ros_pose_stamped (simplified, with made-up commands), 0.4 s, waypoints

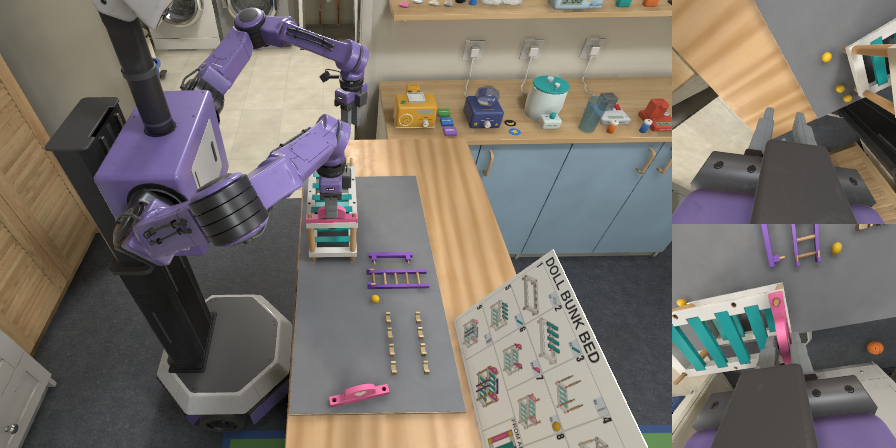R 421 -63 202, 0 0 -100, -1 -100 0, 21. L 480 320 190, 0 -1 -100, -66 -75 0, 30. Base. Camera 434 -801 926, 0 69 -72, 100 -1 -1
right_pose: {position: {x: 0.4213, y: -0.0628, z: 0.2021}, orientation: {x: -1.000, y: 0.003, z: -0.001, w: 0.000}}
right_gripper: {position: 0.0207}
left_pose: {position: {x: 0.4799, y: 0.3199, z: 0.1897}, orientation: {x: 0.935, y: -0.354, z: 0.000, w: 0.003}}
left_gripper: {position: 0.0297}
base: {forward: 0.0000, left: 0.0000, turn_left: 0.000}

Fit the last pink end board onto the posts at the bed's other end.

right_pose: {position: {x: 0.4215, y: -0.0696, z: 0.2393}, orientation: {x: -1.000, y: -0.001, z: -0.001, w: 0.001}}
right_gripper: {position: 0.0237}
left_pose: {position: {x: 0.4799, y: 0.3198, z: 0.1897}, orientation: {x: 0.935, y: -0.354, z: 0.000, w: 0.003}}
